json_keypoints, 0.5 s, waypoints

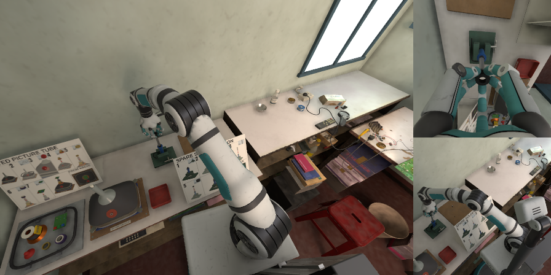R 663 294 255, -1 -2 -100, -76 65 0, 22, tips 0 -18 146, 18 -6 146, 12 16 146, -11 16 146, -18 -6 146. Base. Camera 17 169 942, 61 -17 -77, -27 -96 0
{"arm": {"points": [664.9, 295.8, 375.3, 679.4, 279.9, 255.4, 647.3, 307.4, 255.3], "thumb": [0.0, -18.2, 146.3], "index": [18.2, -6.1, 146.3], "middle": [11.7, 16.2, 146.4], "ring": [-11.1, 15.7, 146.0], "little": [-17.7, -6.0, 146.0]}, "base": [0.0, 0.0, 0.000]}

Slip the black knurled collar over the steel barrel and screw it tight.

{"arm": {"points": [664.6, 295.3, 360.4, 674.7, 285.2, 240.4, 653.9, 303.0, 240.3], "thumb": [0.0, -7.1, 140.2], "index": [4.1, 0.7, 138.3], "middle": [3.5, 2.3, 138.3], "ring": [-2.8, 3.5, 138.0], "little": [-4.7, -2.0, 139.0]}}
